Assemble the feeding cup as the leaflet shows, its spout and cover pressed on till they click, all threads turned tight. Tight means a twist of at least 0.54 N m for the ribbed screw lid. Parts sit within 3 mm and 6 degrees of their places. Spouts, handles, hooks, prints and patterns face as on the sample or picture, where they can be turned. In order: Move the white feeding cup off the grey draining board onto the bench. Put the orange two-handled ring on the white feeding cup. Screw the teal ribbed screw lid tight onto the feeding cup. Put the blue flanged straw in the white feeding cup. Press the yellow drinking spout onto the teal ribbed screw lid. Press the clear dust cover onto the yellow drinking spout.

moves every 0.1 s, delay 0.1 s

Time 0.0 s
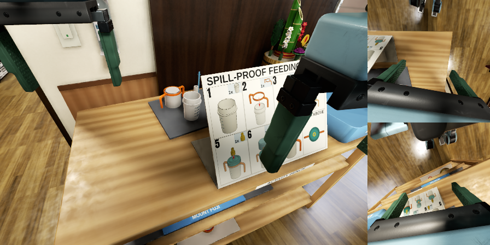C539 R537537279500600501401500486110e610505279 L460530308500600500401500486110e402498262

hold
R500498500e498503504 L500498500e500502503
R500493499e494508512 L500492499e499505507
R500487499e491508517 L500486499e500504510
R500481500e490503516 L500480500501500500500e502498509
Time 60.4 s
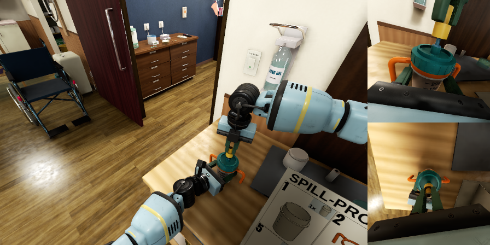C539 R542617350500600500591500458013e602553303 L545641352581511557558500418065e456611263

hold
R500500500
R500502500
R500503500
R500504499
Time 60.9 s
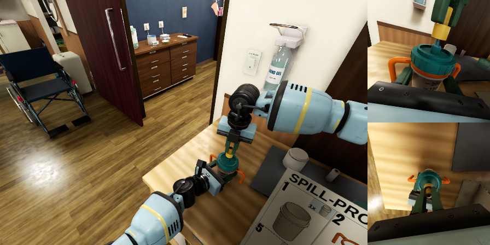C539 R542618350500600500591500458013e602553303 L545641352581511557557500418065e456611263

R500505500
R500506500
R500505500
R500505500
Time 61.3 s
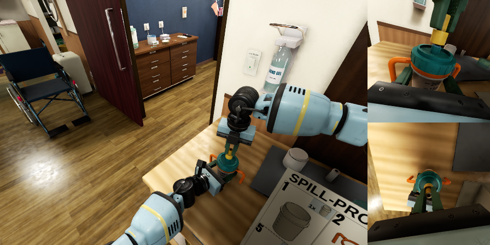C539 R542620350500600500591500458013e602554303 L545641352581511557557499418065e456611263

R500505500
R500506500
R500506500
R500505500
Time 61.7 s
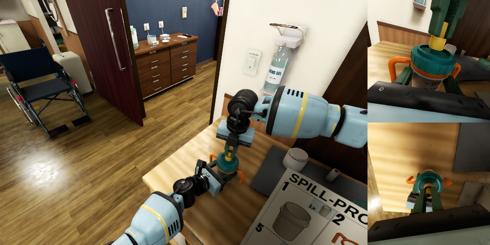C539 R542622350500600500591500458013e602555303 L545641352581511557557499418065e456611263

R500505500
R500505500
R500505500
R500507500
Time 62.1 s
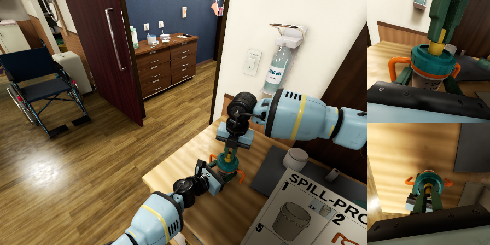C539 R542624350500600500591500458013e601556303 L545641352581511557557499418065e456611263

R501509500
R501512500
R501514500
R501515501
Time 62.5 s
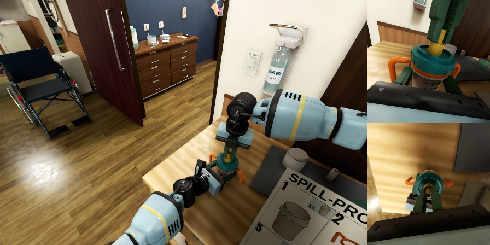C539 R542624350500600500591500458013e601556303 L545641353581511557558499418065e456611263

R501518501
R501520501
R501522501
R501501501 L500501502
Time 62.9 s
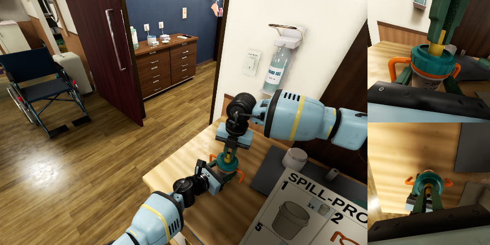C539 R542625351500600501591500458013e601557304 L545641353581511557558500418065e457611264

hold
hold
hold
hold
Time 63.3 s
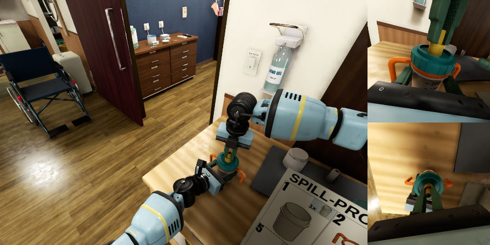C539 R542624350500600501591500458013e602556303 L546641353581511557557500418065e456611263

hold
R500500499499500500500
R500499499
hold
hold
R500499499499500500510
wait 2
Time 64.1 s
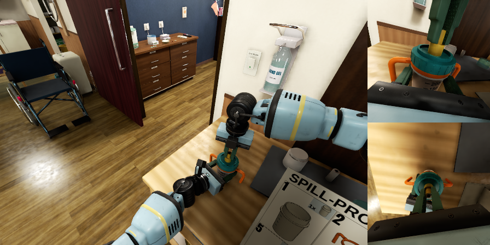C539 R542624350500600500591500458023e601556303 L545641353581511557557499418065e456611263

hold
R500496500
R500488500
R501475500
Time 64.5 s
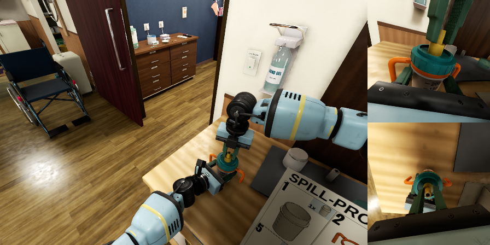C539 R542623350500600500591500458023e602555303 L545641353581511557557499418065e456611263

R503461500
R515460497500500500540
R533472494500500500540
R549490492499500500540
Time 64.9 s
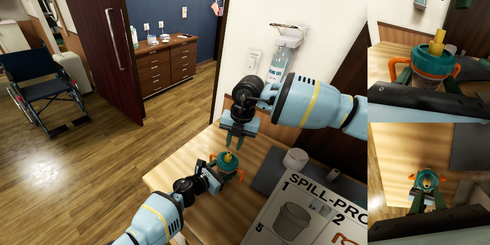C539 R547607349500600500591500458030e609549299 L546641353581511557557499418065e457611263

R556506491499500500540
R558515489500500500536e537502469
R558517488e535502466
R558516486e532503465
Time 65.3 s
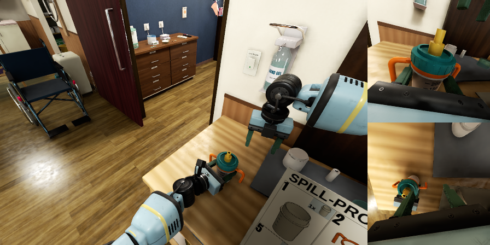C539 R568609345500600500591500458078e621550290 L545641353581511557558500418065e456611263

R557517484e529503464
R556518482e526503464
R556517481500500500500e523501464
R555518479
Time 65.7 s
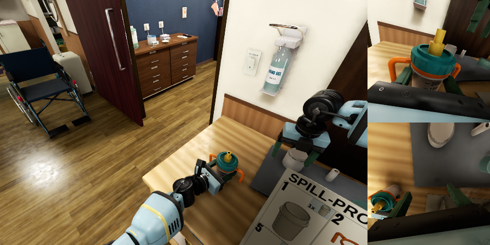C539 R596617337500600500591500458088e636551270 L545641353581511557558499418065e456611263

R554517477
R553517474
R553516473
R552516471
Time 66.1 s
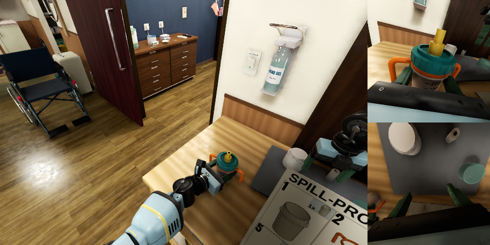C539 R620625326500600500591499458088e643551254 L545641353581511557558500418065e456611263

R551517470
R549518470
R545518472501500500500
R534518479
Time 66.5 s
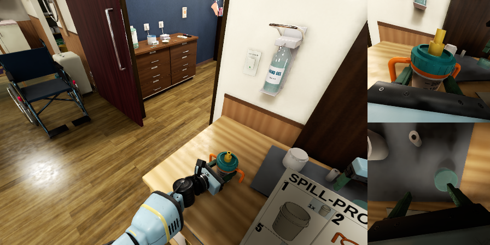C539 R641632313500600499591499458088e646548241 L545641353581511557558499418065e456611263

R516519490
R504515498
hold
hold
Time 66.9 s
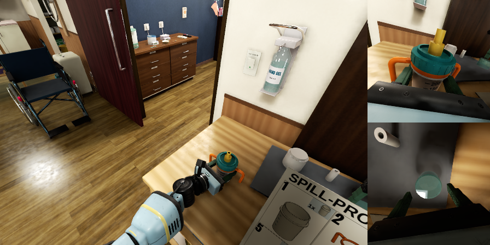C539 R648639309500600500591500459088e646549241 L545641353581511557557499418065e456611263

hold
R500505501500500500497
R501511502
R501518501500500500497
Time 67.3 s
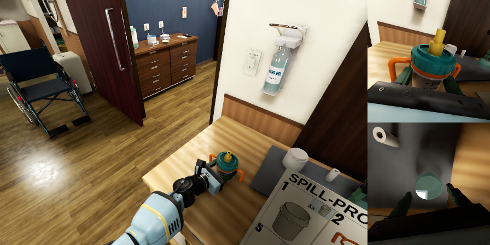C539 R648639309500600500591500459085e646549241 L545641353581511557558499418065e457611263

R500522501
R500520501
R500514500
R500507500
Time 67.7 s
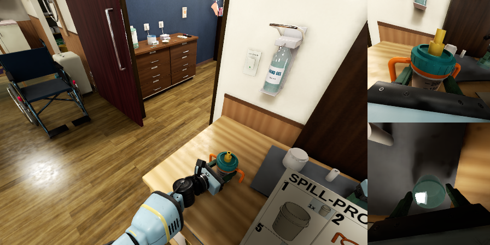C539 R648648309500600500591500459082e645551246 L545641353581511557558499418065e456611263

R500502500500501500497
R500500500500501500496
R500500500
R501500500500500500497
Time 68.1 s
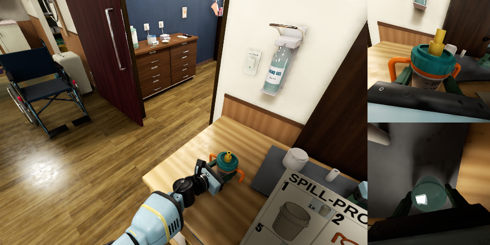C539 R648649309500600500591500458078e645551246 L545641353581511557558500418065e457611263

hold
R500500500500500500497
hold
hold
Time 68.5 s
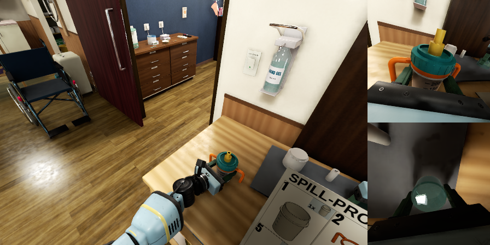C539 R648649309500600500591500458073e645551246 L545641353581511557558500418065e456611263

R500501500500500500497
hold
R500499500
R500492500
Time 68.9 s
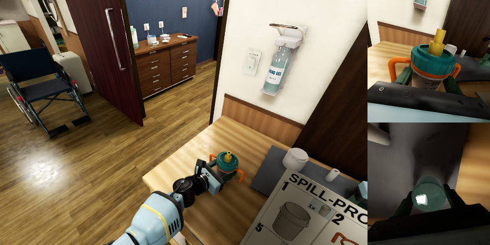C539 R648649309500600500591500458071e645551246 L545641353581511557558499418065e457611263

R498484502
R486476509
R472472518499499500500
R461473525
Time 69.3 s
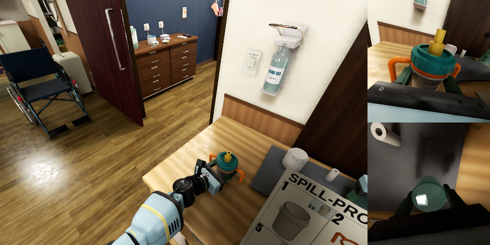C539 R644641312500600500591500458071e645550244 L545641353581511557558500418065e456611263

R454477529
R451478530
R450478529e491502530
R450478527e489499532
